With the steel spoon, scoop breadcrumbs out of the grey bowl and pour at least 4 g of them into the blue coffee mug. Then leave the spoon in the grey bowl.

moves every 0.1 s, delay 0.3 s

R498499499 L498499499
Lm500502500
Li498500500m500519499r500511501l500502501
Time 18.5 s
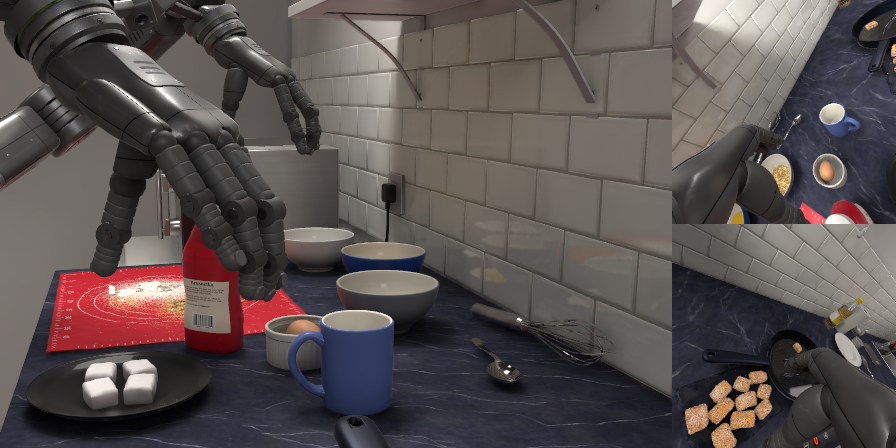C509 R479523364500600500594500466096t515488623i521606624m504606625r487607622l472604602e408507317 L479512489500600500406500534096t515512623i521394624m504394625r487393622l472396602e399504531

L499498500i496500500m500544485r500542494l502524507
Li495500500m502555462r502563467l506554496
R499499500 Lm502540456r503550448l507561468
Li498500500l505538455
Ll501511465
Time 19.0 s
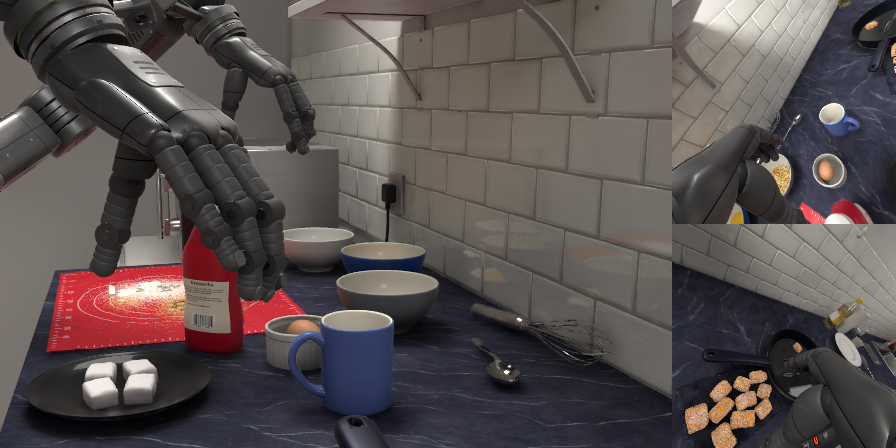C509 R479523364500600500594500466096t515488623i521606624m504606625r487607622l472604602e408507317 L479512489500600500406500534080t515512623i517394624m504439609r488438613l474424609e399504531

Lm500501494l500500486
Lm500500495r500500495l501500495
R498496499 L498496499l501499497
R497490499e496486501 L497491499l500499497e498493501
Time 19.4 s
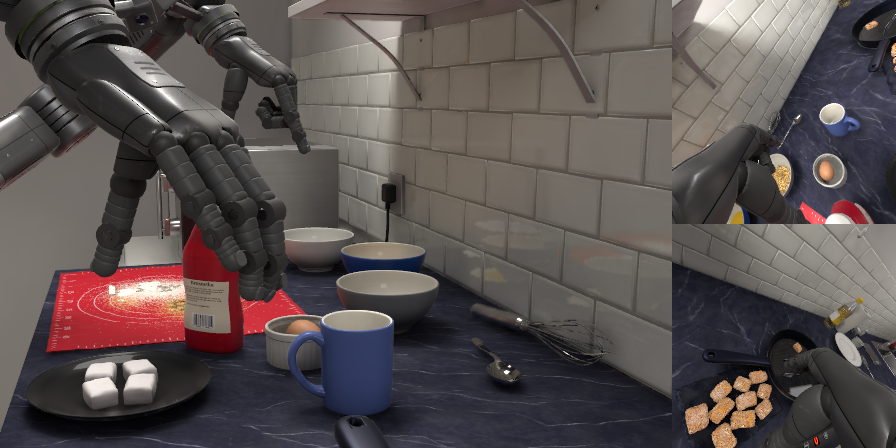C509 R479523364500600500594500466096t515488623i521606624m504606625r487607622l472604602e408507317 L479512489500600500406500534072t515512623i515395624m506457578r490460571l478462563e399504531

R497483500500500499500e492475502 L497484500500500499500l500499499e497485501
R497476500e490468503 L496476500e495477501
R497473500e491468505 L497473500e495471499
R498470499e492467506 L498471499e496468498
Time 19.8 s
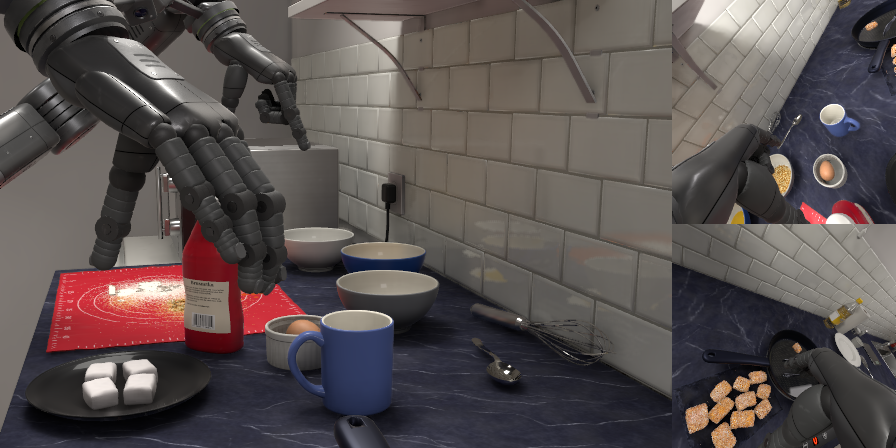C509 R478520364500600500594500466096t515488623i521606624m504606625r487607622l472604602e406502317 L478509489500600500406500534072t515512623i515394624m506456574r490460566l479461560e398501531

R499474499e493470506 L499474499e497471499
R500478499e494473505 L500476499e497474500
R500479499e495475504 L500478499e497475500
R499479499e496475504 L500479499e498476501
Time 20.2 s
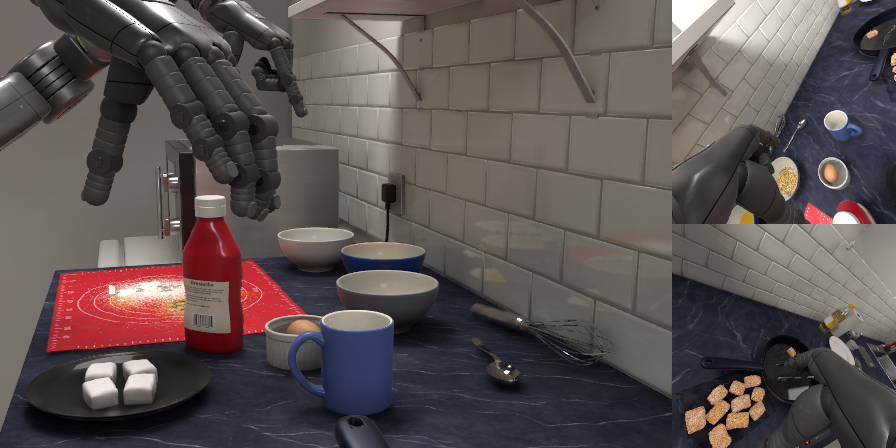C509 R478508364500600500594500466096t515488623i521606624m504606625r487607622l472604602e403490319 L478497489500600500406500534072t515512623i515394624m506456574r490460566l479461560e396488530

R499477499e496474504 L499477499e498475500
R499478499e496475504 L499477498e498476500
R499479499e497476504 L499478498e498477500
R499480498e497477503 L499478499e499477500
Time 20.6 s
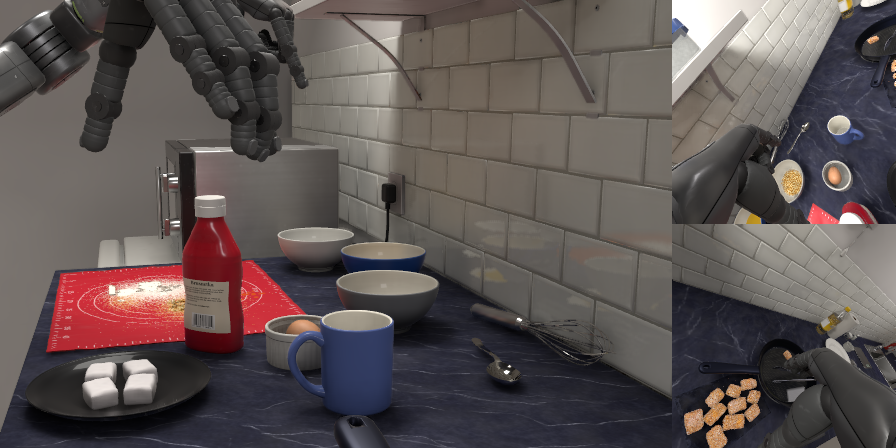C509 R478500364500600500594500466096t515488623i521606624m504606625r487607622l472604602e401480320 L478490489500600500406500534072t515512623i515394624m506456574r490460566l479461560e395478530

R500480499e498476503 L500478499e499477500
R500479499e498476504 L500478499e500477500
R500478499e498476504 L500478499e500478500
R499479499e498476503 L499479499e500479500
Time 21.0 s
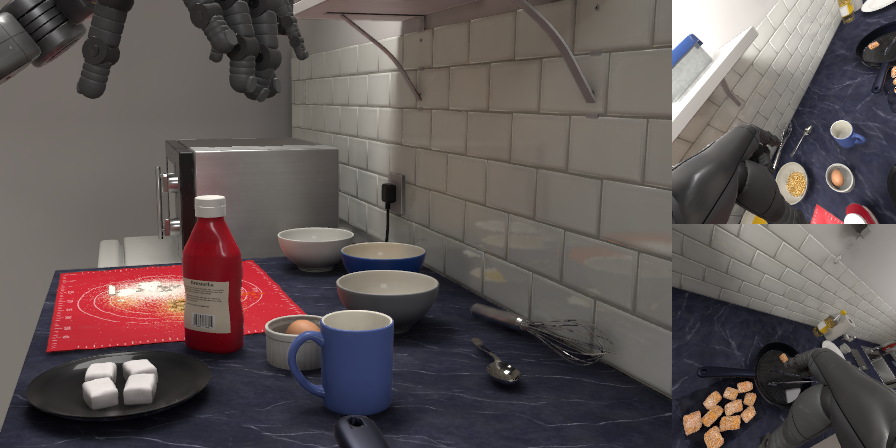C509 R478493364500600500594500466096t515488623i521606624m504606625r487607622l472604602e399470321 L478481489500600500406500534072t515512623i515394624m506456574r490460566l479461560e394468530

R499482499e498477502 L499482499500500500500e500481501
R499488499500500500500e499481500 L499488498e501486503
L499494499e502494502
hold
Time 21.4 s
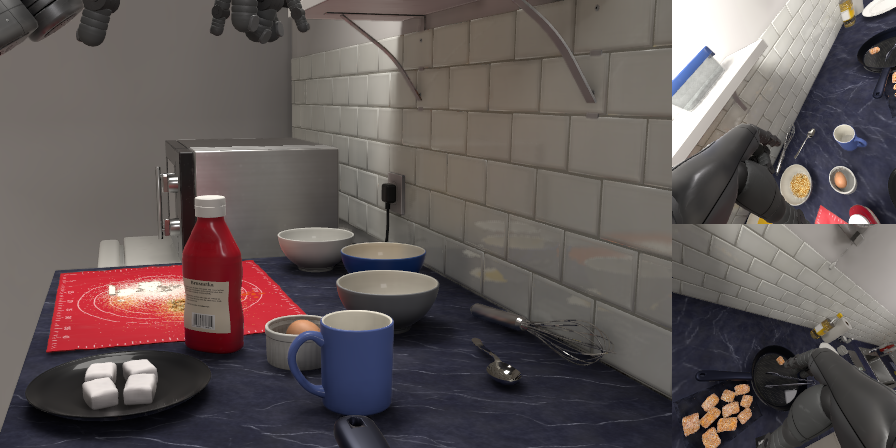C509 R479484364500600500594500466096t515488623i521606624m504606625r487607622l472604602e398461322 L478473489500600500406500534072t515512623i515394624m506456574r490460566l479461560e394460530

hold
hold
hold
hold
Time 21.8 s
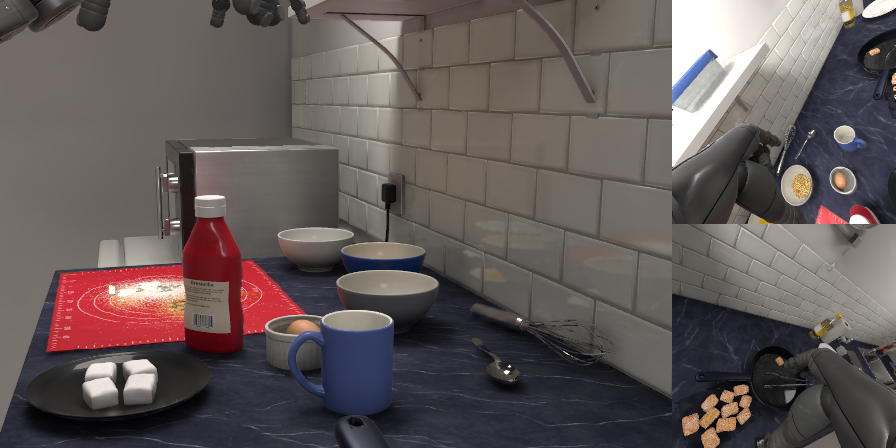C509 R479484364500600500594500466096t515488623i521606624m504606625r487607622l472604602e398459322 L479472489500600500406500534072t515512623i515394624m506456574r490460566l479461560e394458531

hold
L499499501500499500500
L499501504500498500500
L499503508499497500500
L499505511499496500500e496506504
